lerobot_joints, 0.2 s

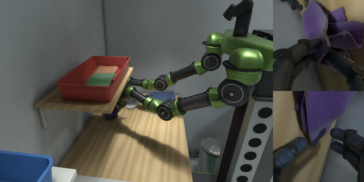R joints 17 50 39 8 -82 -51, 817 -350 35, 65 42 -63, 53 34 78, 35, tips 0 -26 146, 12 26 147, -12 26 147. L joints -32 49 54 0 -93 -4, 734 -199 106, 62 -44 -65, -52 38 -76, 0, tips 0 9 145, 12 -4 147, -12 -4 146. Torso joints 505. Base. Camera 399 963 806, 12 -90 -43, -99 -14 0
{"right_j1.pos": 17.4, "right_j2.pos": 50.4, "right_j3.pos": 38.8, "right_j4.pos": 8.2, "right_j5.pos": -81.9, "right_j6.pos": -50.7, "right_grip.pos": 27, "right_thumb_x.pos": 0.0, "right_thumb_y.pos": -26.1, "right_thumb_z.pos": 145.6, "right_index_x.pos": 11.5, "right_index_y.pos": 25.5, "right_index_z.pos": 146.6, "right_middle_x.pos": -11.5, "right_middle_y.pos": 25.7, "right_middle_z.pos": 146.7, "left_j1.pos": -32.2, "left_j2.pos": 48.7, "left_j3.pos": 54.0, "left_j4.pos": 0.4, "left_j5.pos": -92.9, "left_j6.pos": -3.6, "left_grip.pos": 0, "left_thumb_x.pos": 0.0, "left_thumb_y.pos": 9.1, "left_thumb_z.pos": 144.8, "left_index_x.pos": 11.5, "left_index_y.pos": -3.5, "left_index_z.pos": 147.2, "left_middle_x.pos": -11.5, "left_middle_y.pos": -3.8, "left_middle_z.pos": 146.3, "t1.pos": 505.0, "forward.pos": 0.0, "left.pos": 0.0, "turn_left.pos": 0.0}

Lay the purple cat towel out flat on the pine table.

{"right_j1.pos": 17.4, "right_j2.pos": 50.4, "right_j3.pos": 38.8, "right_j4.pos": 8.2, "right_j5.pos": -81.9, "right_j6.pos": -50.7, "right_grip.pos": 27, "right_thumb_x.pos": 0.0, "right_thumb_y.pos": -26.3, "right_thumb_z.pos": 145.7, "right_index_x.pos": 11.5, "right_index_y.pos": 25.0, "right_index_z.pos": 147.1, "right_middle_x.pos": -11.5, "right_middle_y.pos": 25.2, "right_middle_z.pos": 147.2, "left_j1.pos": -31.9, "left_j2.pos": 48.6, "left_j3.pos": 51.9, "left_j4.pos": 0.4, "left_j5.pos": -90.7, "left_j6.pos": -3.9, "left_grip.pos": 0, "left_thumb_x.pos": 0.0, "left_thumb_y.pos": -22.7, "left_thumb_z.pos": 124.8, "left_index_x.pos": 11.5, "left_index_y.pos": 24.1, "left_index_z.pos": 130.2, "left_middle_x.pos": -11.5, "left_middle_y.pos": 20.3, "left_middle_z.pos": 132.2, "t1.pos": 505.0, "forward.pos": 0.1, "left.pos": -0.1, "turn_left.pos": 0.0}
